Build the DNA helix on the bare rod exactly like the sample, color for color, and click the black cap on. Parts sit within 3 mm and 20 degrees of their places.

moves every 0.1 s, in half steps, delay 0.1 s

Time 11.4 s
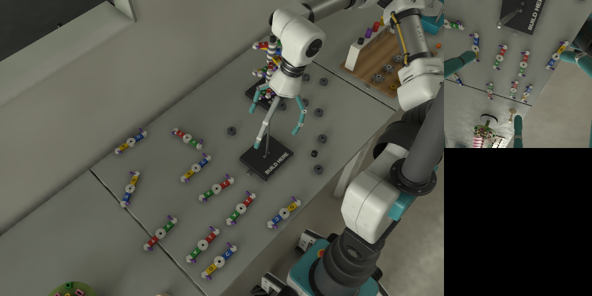C557 R519717411475595483553499415143t500422700i567539700m432539700e607652478

R401624461t500511500i491494500m509494500e388540485
R401626459t500511500i491494500m510494500
R404628459t500511500i490495500m510495500
R408630461t500511500i490495500m510495500
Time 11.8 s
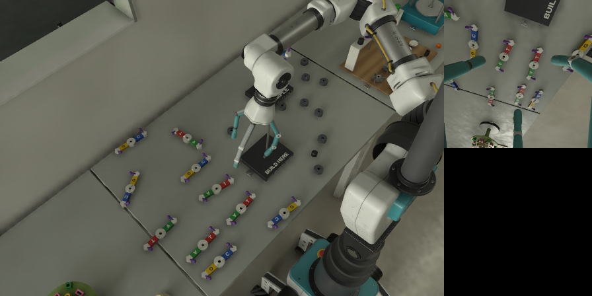C557 R503737405475595483553499415114t500438700i555532700m445531700e588658476

R414632462t500511500i490495500m510494500
R420632465t500511500i490494500m510494500
R430628468t500512500i490494500m510494500
R446614474t500512500i490494500m510494500e439562471
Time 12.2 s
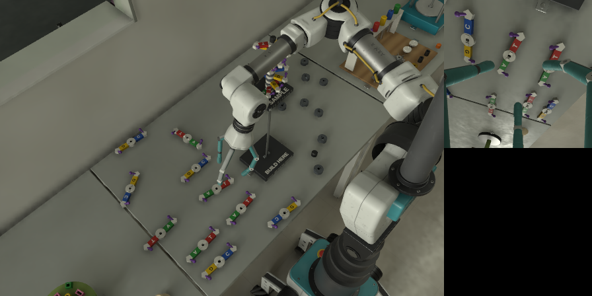C557 R489758399475595483553499415084t500453700i542525700m458524700e571669472

R463596482t500512500i490494500m510494500
R478572489t500512500i490494500m511494500
R488550493t500506500i495497500m505497500
R495530496t500504500i495497500m505497500
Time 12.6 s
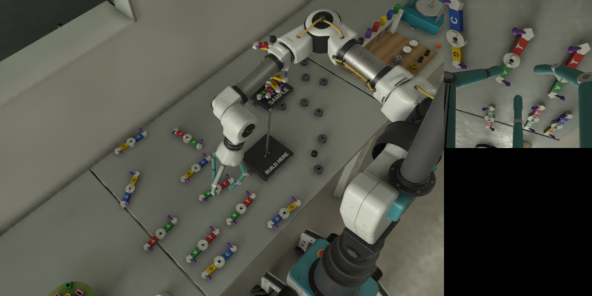C557 R483774397475595483553499415053t500469700i529517700m471517700e562678468

R498518497t500504499i496497499m504497499
Rt500510498i489493497m511494497
Rt500499500i499499500m501500500
R501500497t500496501
